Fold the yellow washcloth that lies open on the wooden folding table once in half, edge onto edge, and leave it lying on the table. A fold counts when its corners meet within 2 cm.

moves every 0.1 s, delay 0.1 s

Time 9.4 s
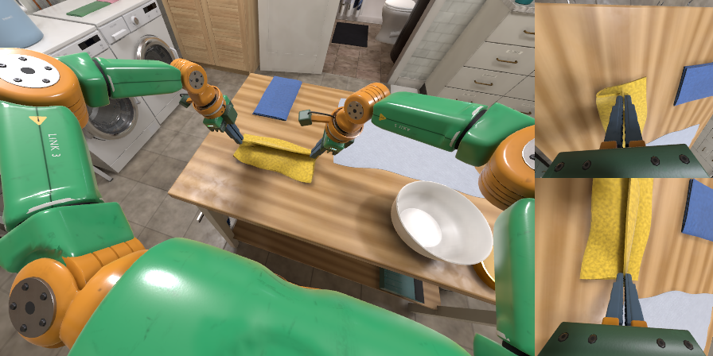C558 R537605333488594532527472592015e566535269 L482605346528594520527473592005e437533295

R503495508500500500529 L504498513
R504490512 L506495518
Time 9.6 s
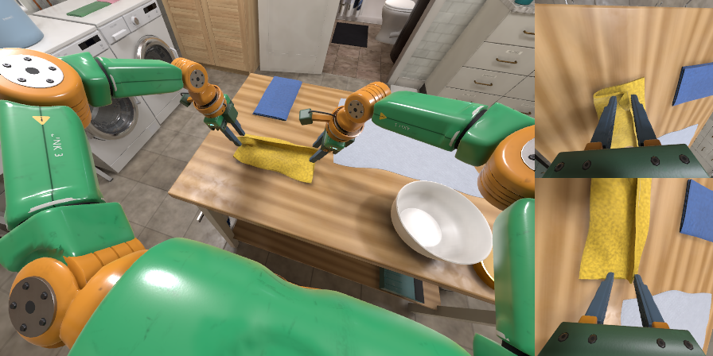C558 R538604335488594532527472592044e565536270 L483605349528594520527472592030e439534296

R504485513 L506490518
R504477505 L504477509
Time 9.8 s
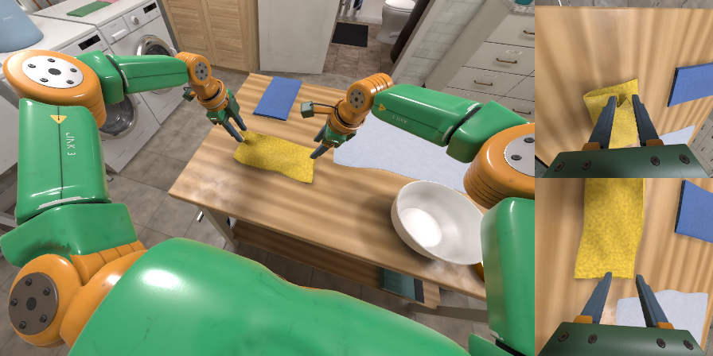C558 R539602337488594531527473592044e564537270 L484604352528594519528473592030e441534297

R503469494 L501464499
R505463480 L497458484
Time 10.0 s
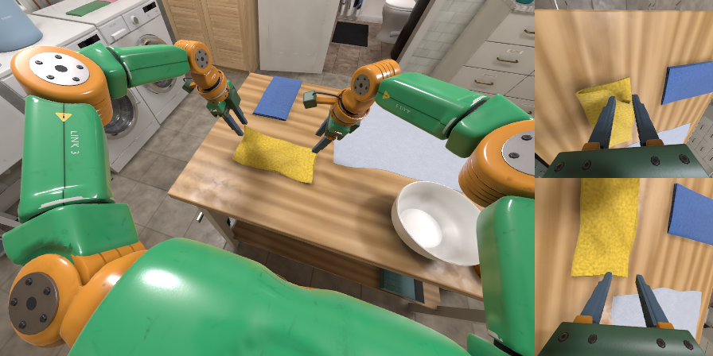C558 R539595337488594531527473592044e563534269 L484596353528594520527473592030e442532296

R508462468 L493458471
R510466458 L491463462
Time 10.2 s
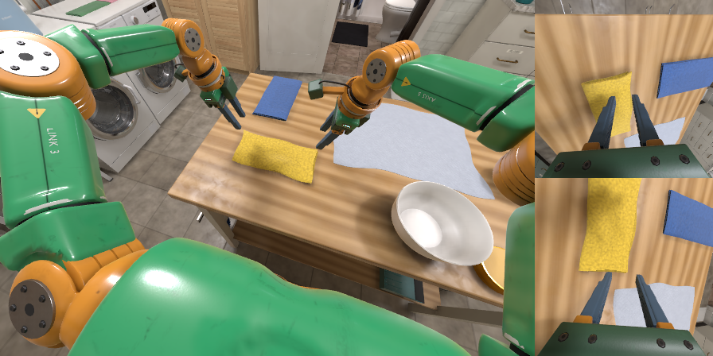C558 R541587331488594532527472592044e568527265 L483587349528594520527472592030e438527293

R510472454e525472468 L490470459
R510480458 L491479463
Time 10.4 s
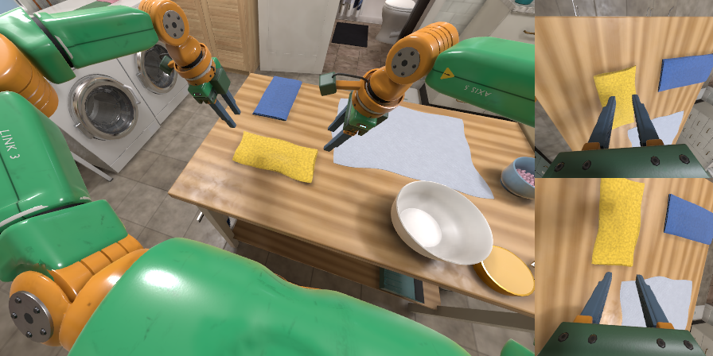C558 R542582325488594533527471592044e572524262 L481582343528594521527471592030e435525290

R508488465 L492488470
R505495479 L495495482
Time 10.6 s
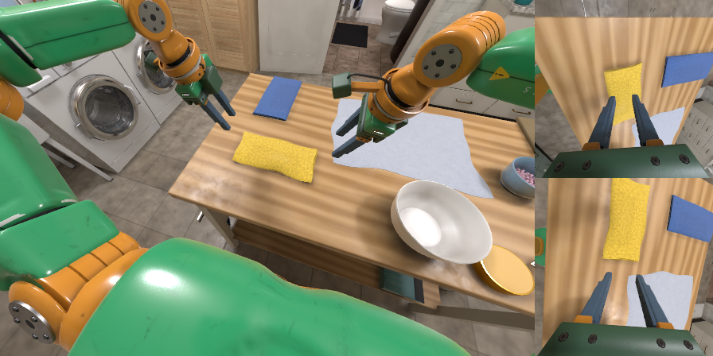C558 R544577316488594533527471592044e578518253 L479578335528594521527471592030e428524284

R503499491 L498499492
hold
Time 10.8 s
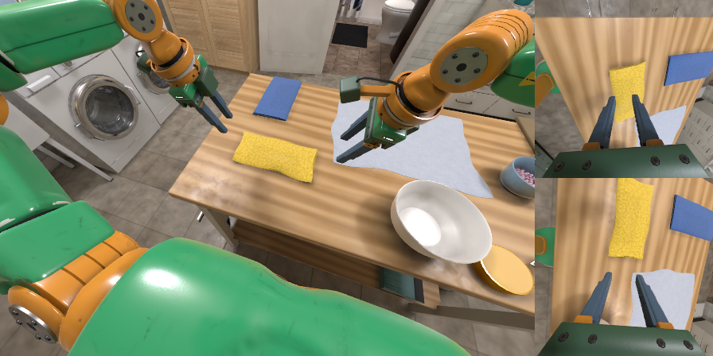C558 R545577314488594533527471592044e579517251 L478577333528594521527472592030e427524283

hold
hold
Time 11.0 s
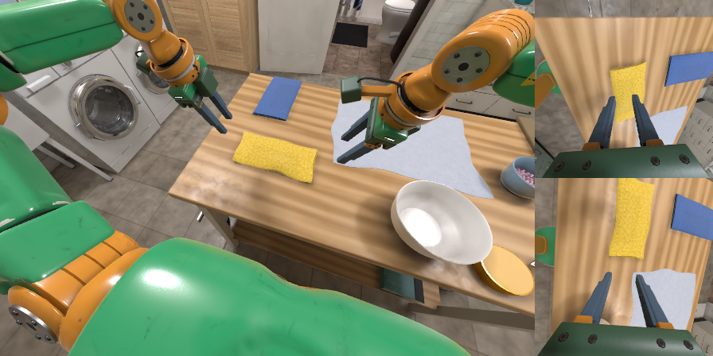C558 R545577313488594532527472592044e579517251 L478577333528594520527472592030e427524283

hold
hold
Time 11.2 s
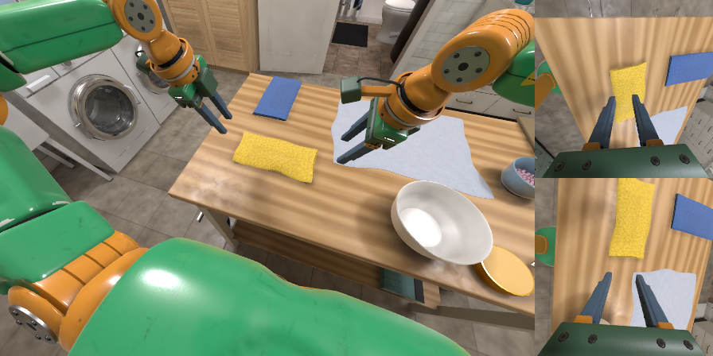C558 R545577313488594532527472592044e579517251 L478577333528594520527472592030e427524283

hold
hold
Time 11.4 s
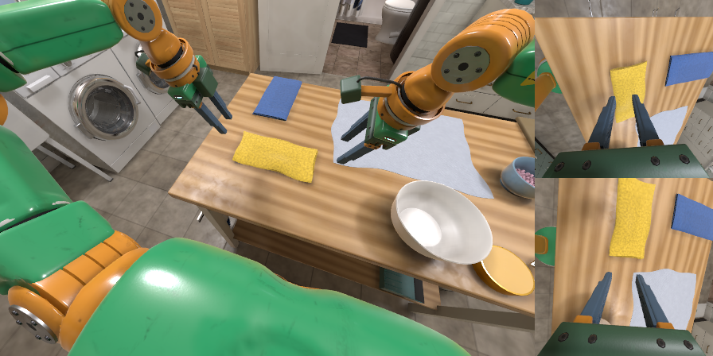C558 R545577313488594532527472592044e579517251 L478577333528594520527472592030e427524283

hold
hold
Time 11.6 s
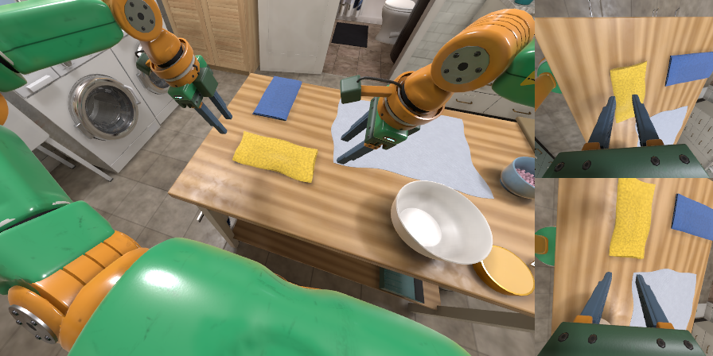C558 R545577313488594532527472592044e579517251 L478577333528594520527472592030e427524283

hold
hold
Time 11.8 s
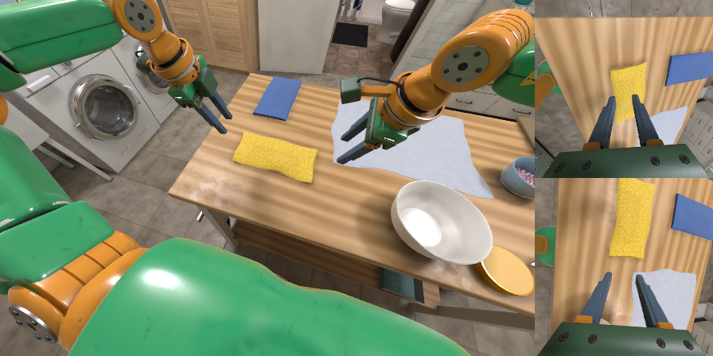C558 R545577313488594532527472592044e579517251 L478577333528594520527472592030e427524283

hold
hold
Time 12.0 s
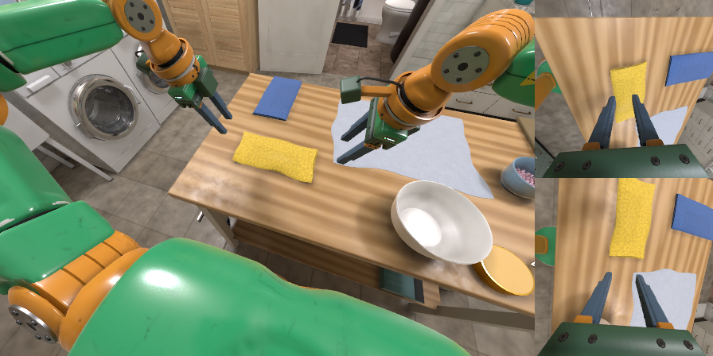C558 R545577313488594532527472592044e579517251 L478577333528594520527472592030e427524283

done
